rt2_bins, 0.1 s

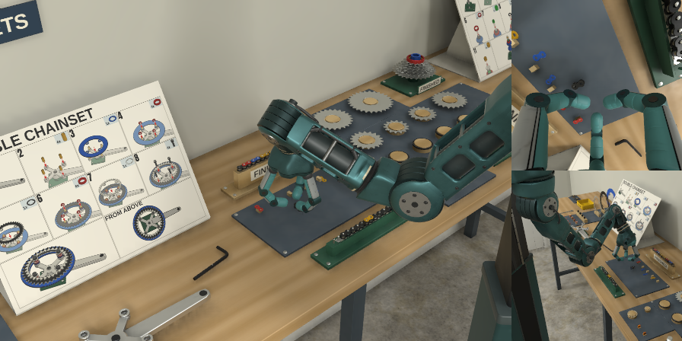R 253 406 38, 0 -1 -100, -96 26 0, 23, tips 0 -20 136, 17 10 136, -17 10 136. Base. Camera -808 364 843, 82 9 -56, 9 -100 -3

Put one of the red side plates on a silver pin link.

0 131 140 126 128 128 106 216 128 128 128 128 128 128 128 128 128 128 128 128
